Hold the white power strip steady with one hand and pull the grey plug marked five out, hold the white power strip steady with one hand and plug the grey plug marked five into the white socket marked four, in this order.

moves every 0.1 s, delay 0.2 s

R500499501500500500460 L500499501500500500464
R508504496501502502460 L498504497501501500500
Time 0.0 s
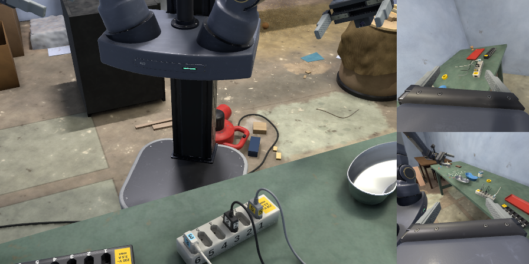C537 R431576461591531474476489403110e397518541 L574584447451514414425543549110e566513528

R519511488503505506460 L494510490504502499500
R531517480505508509460 L492517483507502499500
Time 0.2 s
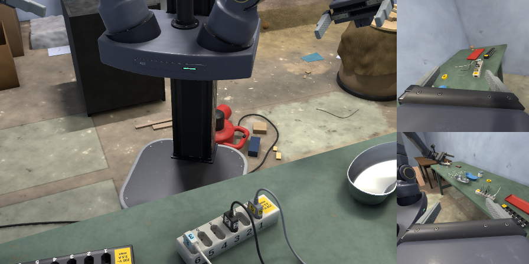C537 R431576461591532474476489404110e397518541 L574584447451514414425543550110e566513528

R537521475506510510460 L491520479508502499500
R541524472507511511460 L489523476509503499500
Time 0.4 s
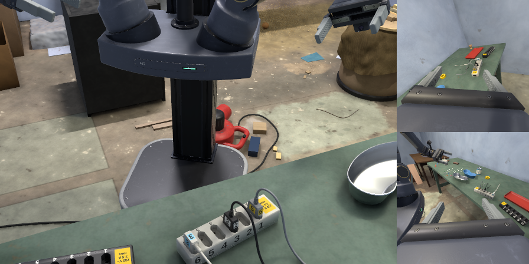C537 R436579457588537471473490404085e398518540 L572587444450517415426542552093e568513527

R543526471508511511465 L488526474510504498500
R543525471507511511500 L487527473510504498500
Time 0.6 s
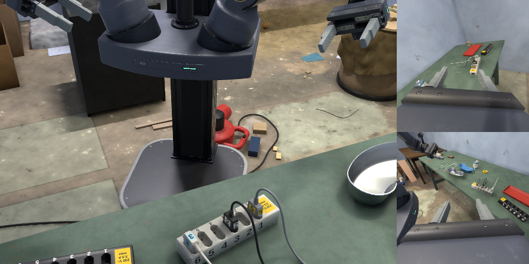C537 R444584452583544467466493406056e400517539 L570591440449523417427539556074e570515525

R542524472507511510500 L487526474510503498500
R542523472507512509500 L487525474510503498500
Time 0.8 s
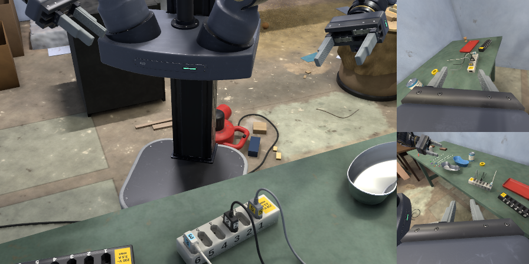C537 R453590445577553464460495408028e402517534 L568597434446529421430536561074e573517521

R542523472506512507500 L488525475510503498500
R543523472505511506500 L488526474511504498500
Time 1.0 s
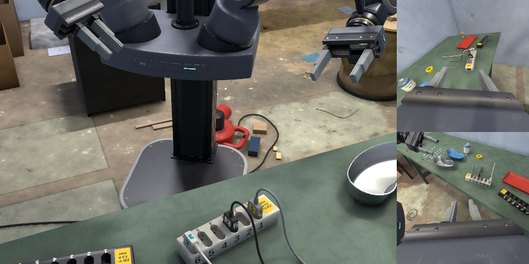C537 R462595439570560461454497412028e405518529 L565602428445535425431532565074e576519517

R542523472505511505500 L487525474511504498500
R543523471504511504500 L487525474510503498500
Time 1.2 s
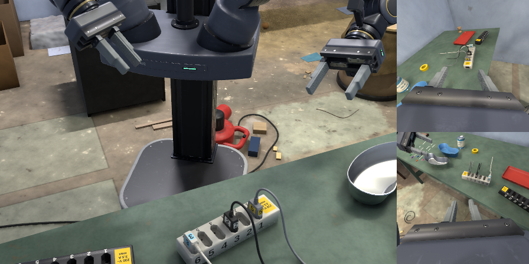C537 R470600433564564458447498415028e410518522 L562608422443541429433528569074e579522512

R542522472503511503500 L487525475510503498500
R543522471502511501500 L486525476510504498500
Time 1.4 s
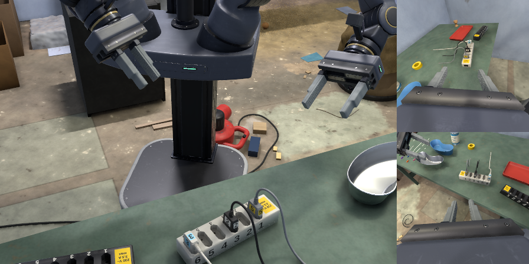C537 R479604427559568456441499420028e418520515 L560613416442548434436523573074e580525506

R543522471501511501500 L486525476510504498500
R542522471500511500500 L484526477510503498500
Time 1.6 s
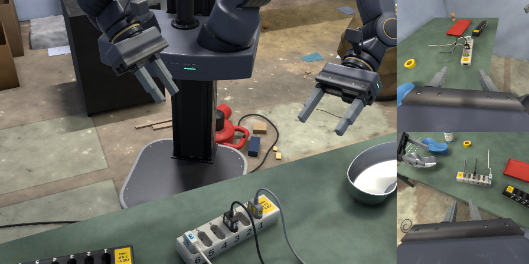C537 R488609421554570454435500424028e427522508 L557619411441553439438518576074e581529500

R542522471499511500500 L483526479510503498500
R540524470499511499500 L481526481510503498500
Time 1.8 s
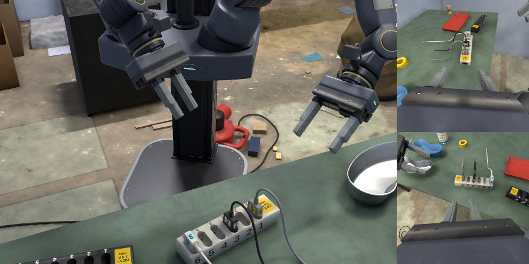C537 R497614415550571450429500429028e438525503 L554625406440558445441513579074e581533494

R539525469498511499500 L479526484509503498500
R533528468497510499500 L479524486508503499500
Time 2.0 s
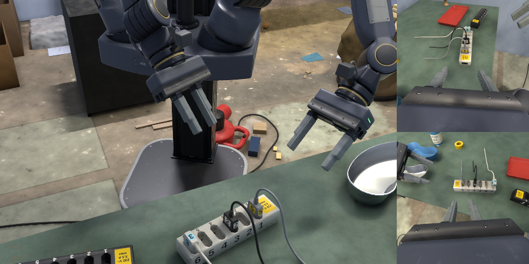C537 R506619409546571446424500435028e449530499 L551630401439562451443508582074e579537487

R528530468497508499500 L480521489506502499500
R520528472498505499500 L483517491
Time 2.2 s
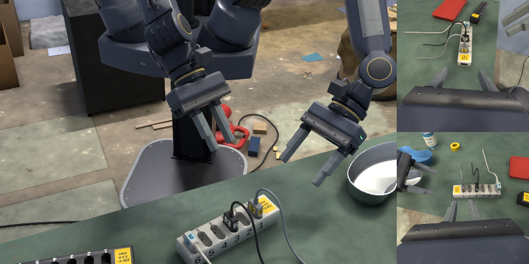C537 R514624402543570442419500441028e460536496 L546636398439566457445503583074e576541480

R515523478 L486513493
R508515486 L491508496
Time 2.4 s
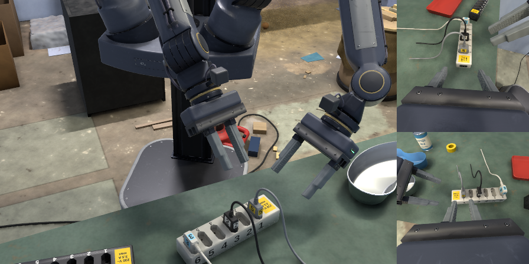C537 R520631396540569439417500445028e469545493 L543640395438568460446500584074e573545476

R503507494 L495503499
hold
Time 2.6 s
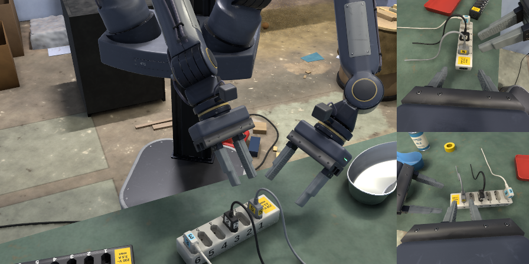C537 R522634392540568439416500445028e474553491 L541643394439568460446500584074e572547473

L499499501
hold
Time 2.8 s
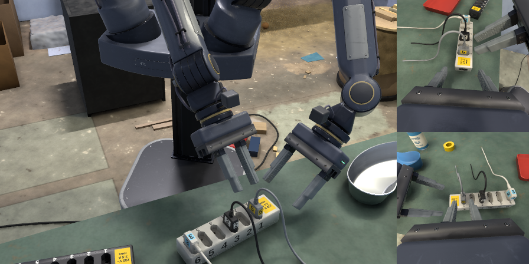C537 R523637390540568439416500445028e475556490 L539644393439568460446500584074e572548472

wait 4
R499498502 L499498502
hold
R499498502 L499498502
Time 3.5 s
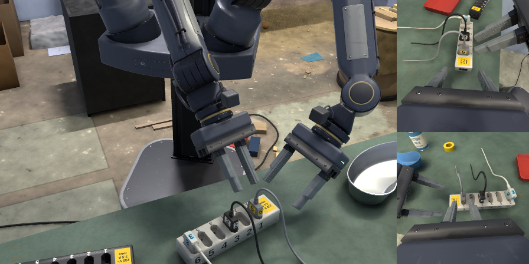C537 R523636390540568439416500446028e475556489 L539644393439568460446500584074e572548472

hold
hold
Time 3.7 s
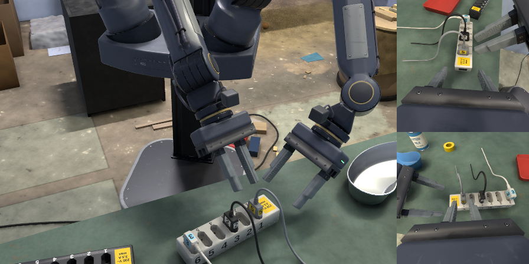C537 R523636391540568439416500446028e475555490 L539644393439568460446500584074e572548473

R502504496500501500500 L493504498
R505509490 L487509494500501500500
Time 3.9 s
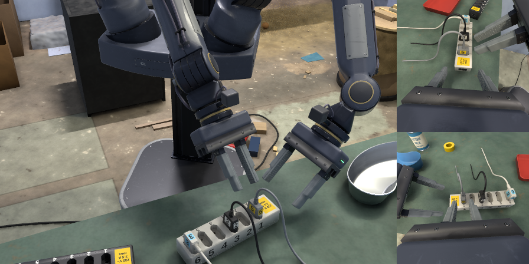C537 R523636391540568439416500445028e475555490 L539644394439568460446500584074e572548473

R508513487 L483514491
R507513487 L484514491
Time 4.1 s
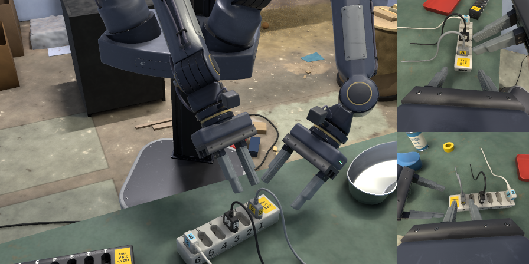C537 R524637389539568438416500446028e476556489 L538645393439568460446500584074e572548472

R506512490 L485513493
R505510492 L488510495
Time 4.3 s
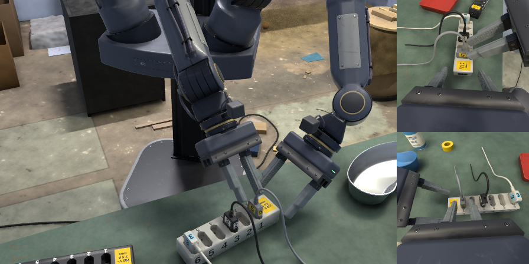C537 R525640386539568438416500446028e478562488 L534648391438568461446500584074e570551469

R503505496 L493506497
R501501499
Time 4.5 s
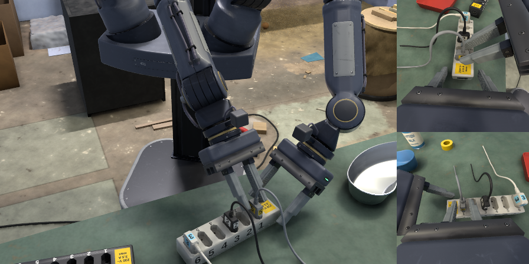C537 R527643384539568438416500446028e479567487 L532651389438568461446500584074e569554467

hold
hold
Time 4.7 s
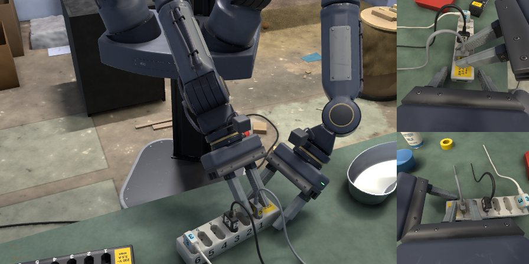C537 R527644383539568439416500446028e480570486 L531652388438568461446500584074e569555466

R499499501500500500472 L499499501500500500460
L499499501500500500460
L499499501500500500460
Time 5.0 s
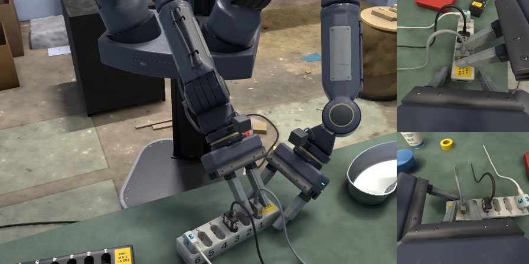C537 R528644383539568438416500446028e480571486 L531652388438568461446500584074e569555466

L500498501500500500460
L500498502500500500460
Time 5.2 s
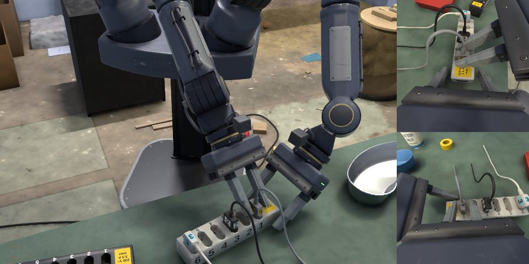C537 R528644383539568438416500446028e480571486 L531652388438568461446500584074e568555466

L500498502500500500490
L499499501500500500490
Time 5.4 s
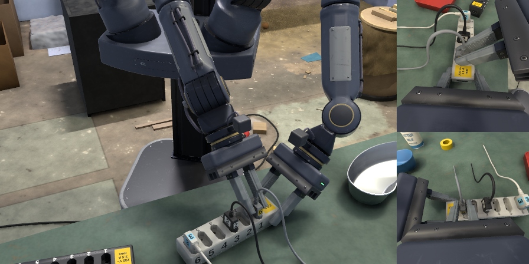C537 R528644383539568438416500446014e480571486 L531652388438568461446500584050e568555466

L499502501500500500490
R498498501 L499505501
R499496502 L500507501
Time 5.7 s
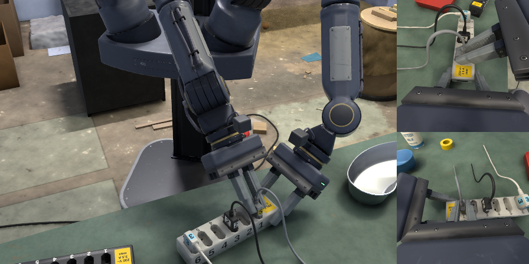C537 R528644383539568438416500446013e480571486 L531652388438568461446500584050e568555466

R499492502 L500508501
R499487501
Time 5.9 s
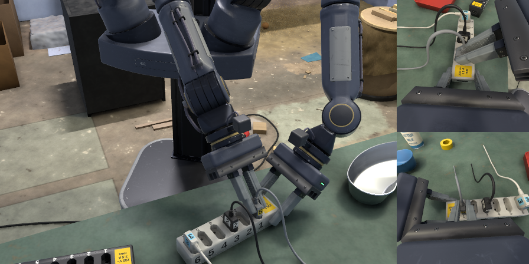C537 R527644383539568438416500446013e480571486 L531652388438568461447500585050e568555466

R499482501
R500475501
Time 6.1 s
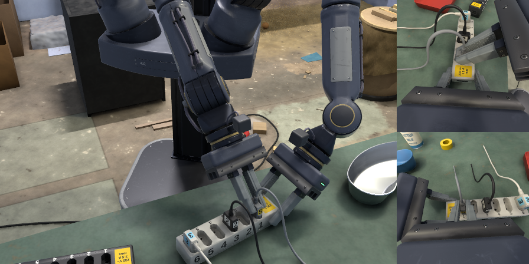C537 R527644383539569438416500446013e480571486 L531652388437567461447500585050e569556466

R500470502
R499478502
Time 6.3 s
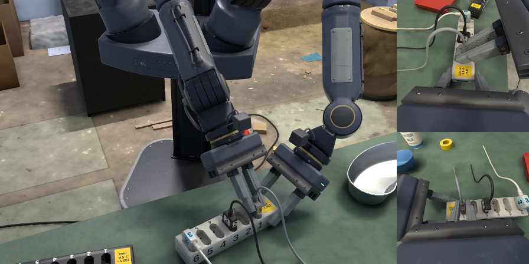C537 R527642383539569439416500446015e480570487 L530652388437567461447500585050e569556466

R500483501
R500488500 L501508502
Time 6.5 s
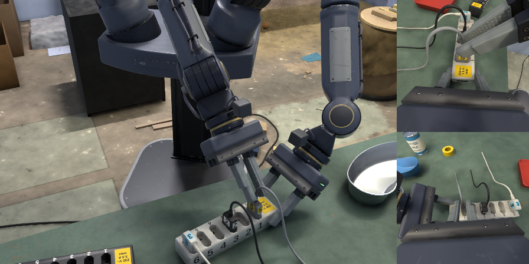C537 R527635383539568438416500446015e480566488 L530652388438568461447500585050e569556466

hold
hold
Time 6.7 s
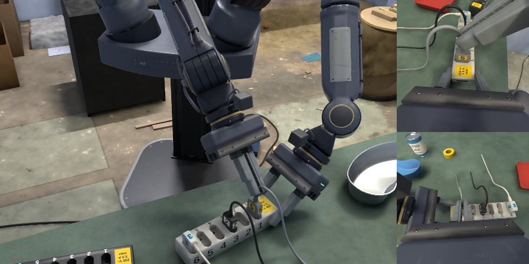C537 R527633383539568438416500446004e480565489 L530652388438568461447500585050e569556466

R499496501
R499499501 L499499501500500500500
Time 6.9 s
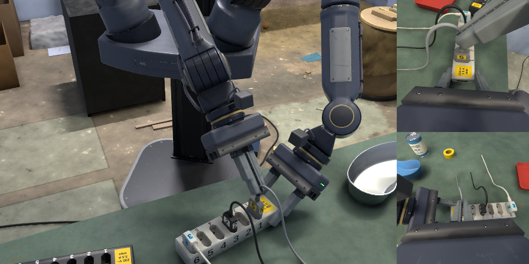C537 R527632383539569439416500446004e480565489 L530652388438567461446500584050e569556466

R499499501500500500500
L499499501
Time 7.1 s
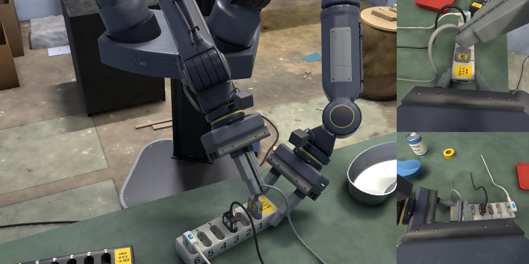C537 R527632383539568439416500446003e480565489 L530652388437567461447500585050e569556466

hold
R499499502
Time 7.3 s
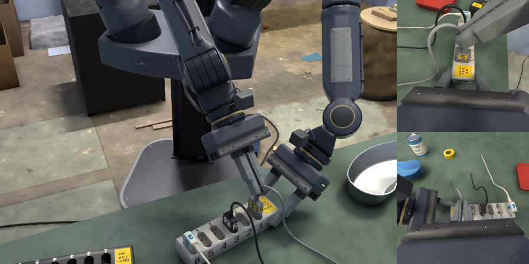C537 R528632382539569439416500446003e480564489 L531652388437567461447500585050e569556466

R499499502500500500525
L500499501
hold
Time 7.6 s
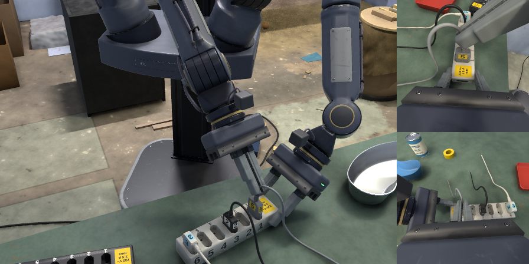C537 R527632383539569439416500446003e480564489 L530652388438567461447500585050e569556466

hold
hold
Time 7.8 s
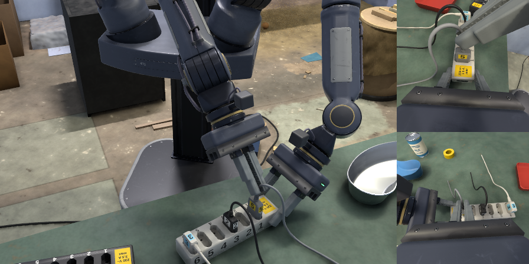C537 R527632383539569439416500446014e480564489 L531652388437567461447500585050e569556466

L499499501
hold
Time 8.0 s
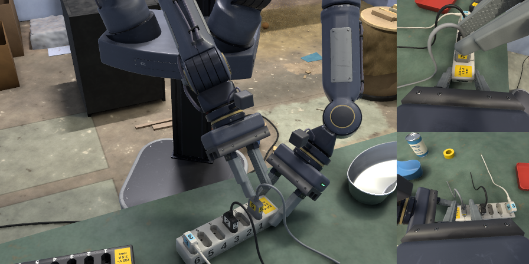C537 R527632383539569439416500446028e480564489 L531652388437567461447500585050e569556466

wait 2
R499504502
R499509502
R498515502
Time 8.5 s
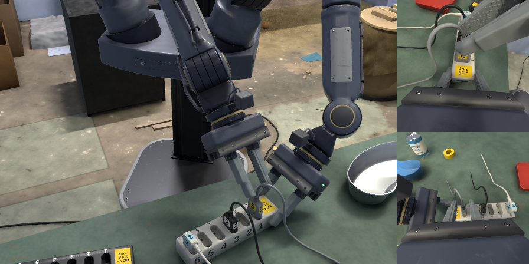C537 R527632383539569439416500446028e480564489 L531652388437567461447500585050e569556466

R498518501
R498517501
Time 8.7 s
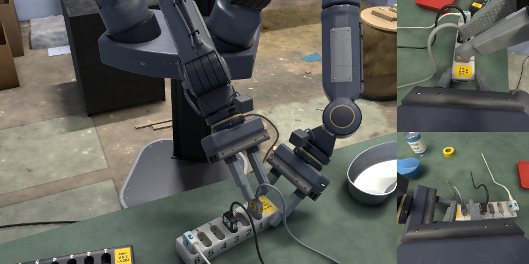C537 R527635383539569439416500446028e480565488 L531652388438567461447500585050e569556466

R499513502
R500507502499501499500
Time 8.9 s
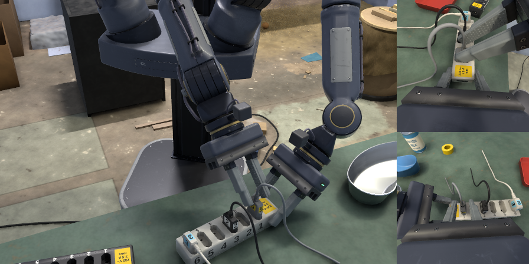C537 R527639383539569439416500446028e480567488 L530652388438567461447500585050e569556466

hold
hold
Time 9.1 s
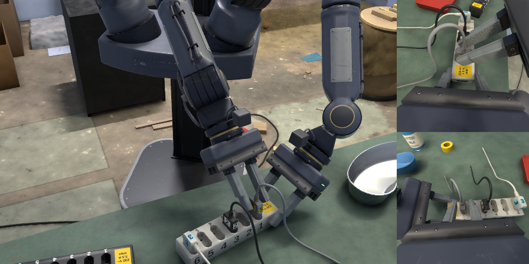C537 R527641383539569439416500446028e480569487 L530652388437567461447500585050e569556466

hold
R498499501500500500472 L499501501
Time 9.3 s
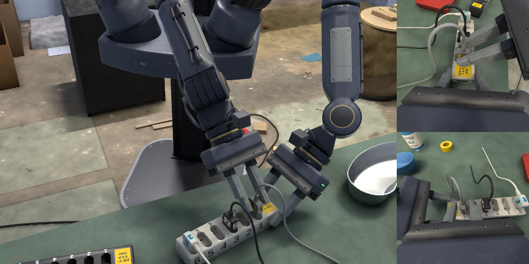C537 R527642383539568438415500447028e480569487 L530652388438567461447500585050e569556466

R498499500 L499503501
L500505501
L500507501
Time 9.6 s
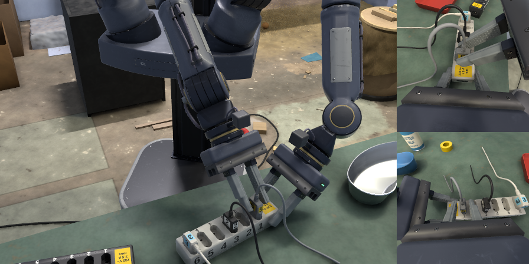C537 R527642383539568438415500447028e480569487 L530652388438567461447500585050e569556466

L500508501
L500509501
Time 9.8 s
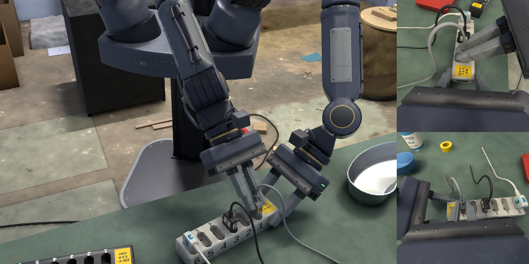C537 R527642383539568438415500447014e480569487 L530652388437567461447500585050e569556466

hold
hold
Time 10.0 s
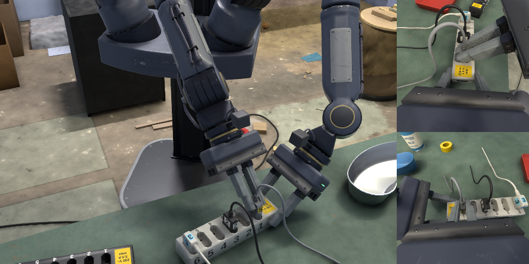C537 R527642383539568438415500447013e480570487 L530652388437567460447500585050e569556466

R499498501
R499496501
R499493501
R499490501
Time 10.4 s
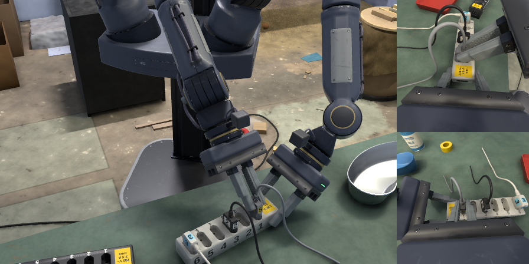C537 R527642383539568438415500447013e480570486 L530652388437567460447500585050e569557466

R500486501 L500509502
R500485501
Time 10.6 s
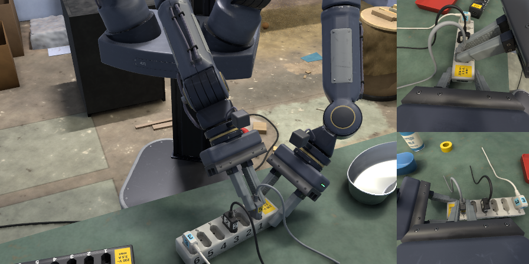C537 R527641383539568438415500447013e480569487 L530652388437567460447500585050e569557466

R499488501
R499486501
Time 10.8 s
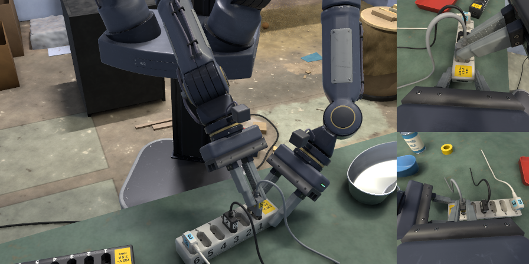C537 R527638383539568438415500447013e480568487 L530652388437567460447500585050e569557466

R499486501
R500487501
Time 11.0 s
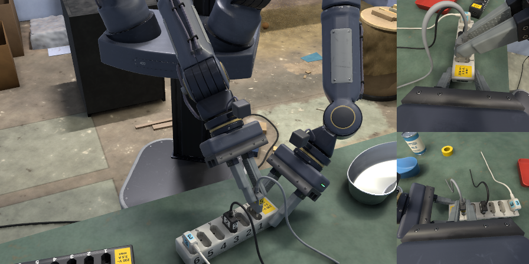C537 R527636383539568438415500447013e480567488 L530652388437567460447500585050e569557466

R500491500
R500495500
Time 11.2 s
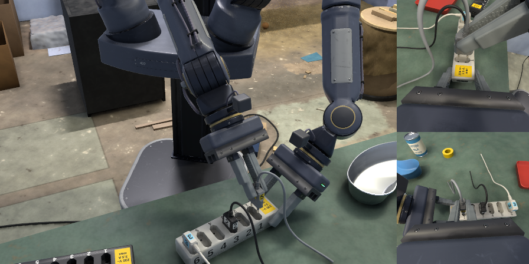C537 R527633383539568438415500447013e480565488 L530652388437567460447500585050e569557466

hold
R499499501
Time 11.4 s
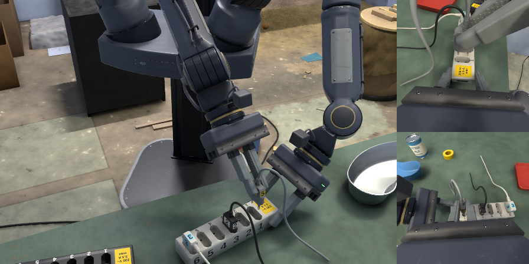C537 R527632383539568438415500447013e480564489 L530652388437567460447500585050e569557466

hold
hold
R492489503
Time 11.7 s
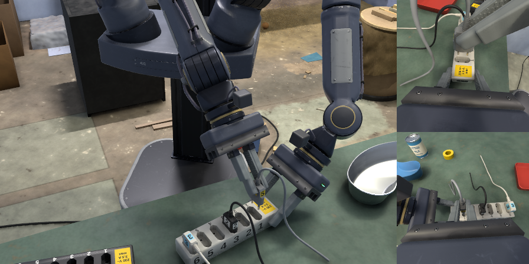C537 R527632383539568438415500447013e480564489 L530652388437567460447500585050e569557466

R484480504
R474476500
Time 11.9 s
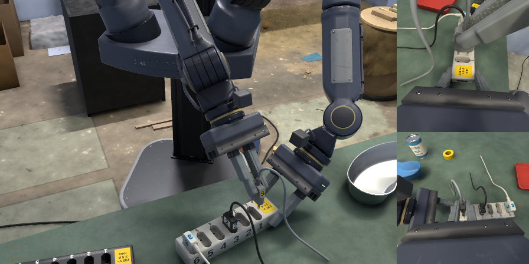C537 R527631383539568438415500447013e480564489 L530652388437567460447500585050e569557466

R467482493
R463490484
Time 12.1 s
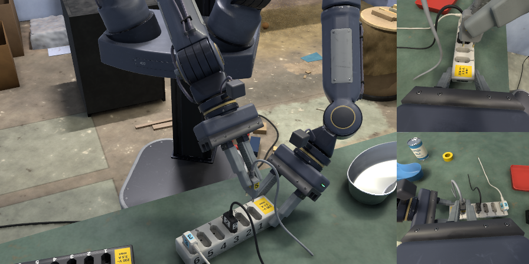C537 R523626384539568438415500447013e478559490 L530652388437567460447500585050e569557466

R467502479
R478516479
